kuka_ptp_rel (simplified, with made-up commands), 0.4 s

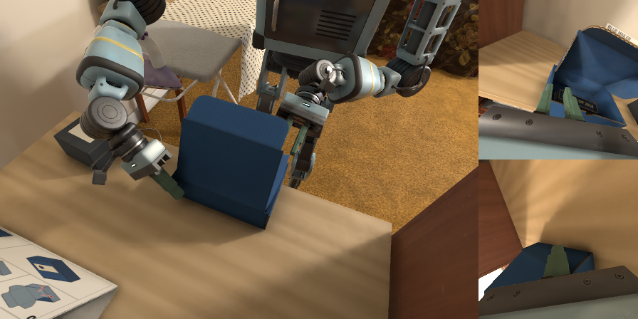R joints 71 28 -81 47 124 -55 0, 589 -165 65, 13 71 -69, -4 -70 -72, 0. L joints 11 12 -51 113 -48 -58 69, 415 34 116, 94 -9 -33, -3 -98 18, 22. Torso joints 508. Base. Camera 838 43 565, -60 -17 -78, -33 94 4

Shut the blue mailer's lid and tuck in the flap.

R: PTP_REL {A1 -0.03, A2 -0.02, A3 0.03, A4 -0.12, A5 0.06, A6 -0.06, A7 -0.11}
L: PTP_REL {A1 1.64, A2 13.92, A3 6.81, A4 14.85, A5 36.59, A6 3.23, A7 1.87}
